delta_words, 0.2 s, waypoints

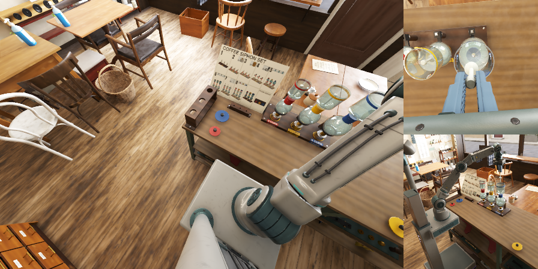R 703 267 360, 10 98 16, 86 -1 -51, 13. Base. Camera 1521, 0 89 45, 100 0 0

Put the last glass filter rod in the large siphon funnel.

R right 5 down 22 near 2 tipaway 0 close 13 B500500500
